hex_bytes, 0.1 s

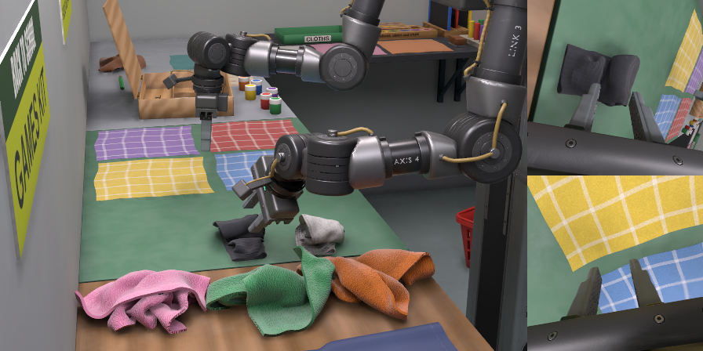R -136 549 1725, -7 100 0, -3 0 100, 36. L -27 565 1342, -41 72 56, -22 -67 71, 37. Base. Camera 1437, 0 34 94, 100 1 0

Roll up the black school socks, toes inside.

800800800800800800AC48038338038A880783CA4B800800800
